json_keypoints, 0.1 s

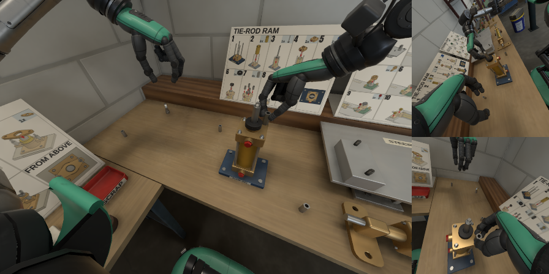R 468 19 1045, -27 19 -94, 57 82 0, 6, tips 15 37 123, 24 58 125, 6 59 125, -9 40 61, -21 40 55. L 437 290 1122, 1 -1 -100, -35 94 -1, 40, tips 15 -20 125, 23 -74 125, 6 -75 126, -10 -41 66, -22 -39 60. Base. Head 24 36. Camera 153 36 1256, 63 33 -71, 40 -91 -7
{"right": {"points": [500.4, -4.1, 1158.3, 460.8, 8.0, 1044.9, 475.9, 29.6, 1045.0], "thumb": [15.2, 36.9, 123.4], "index": [23.6, 57.7, 125.1], "middle": [6.1, 58.7, 125.1], "ring": [-9.4, 40.1, 61.2], "little": [-20.8, 40.1, 55.2]}, "left": {"points": [435.8, 290.3, 1242.4, 426.1, 317.6, 1122.2, 447.0, 261.8, 1122.6], "thumb": [15.0, -19.5, 124.6], "index": [23.5, -73.7, 125.4], "middle": [6.2, -74.5, 125.7], "ring": [-9.8, -40.7, 66.2], "little": [-21.5, -38.9, 59.6]}, "base": [0.0, 0.0, 0.000], "head": [0.420, 0.630]}

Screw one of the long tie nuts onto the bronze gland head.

{"right": {"points": [485.1, -17.1, 1158.6, 458.3, 14.4, 1045.5, 476.1, 23.6, 1045.6], "thumb": [18.2, 60.4, 113.3], "index": [20.7, 45.2, 120.1], "middle": [5.2, 44.3, 118.1], "ring": [-9.5, 40.1, 59.2], "little": [-20.8, 39.8, 53.9]}, "left": {"points": [435.9, 290.3, 1242.6, 426.2, 317.8, 1122.4, 447.1, 261.7, 1122.8], "thumb": [15.1, -19.4, 124.6], "index": [23.4, -74.1, 126.1], "ring": [-9.8, -40.7, 66.3], "little": [-21.6, -39.4, 59.1]}}
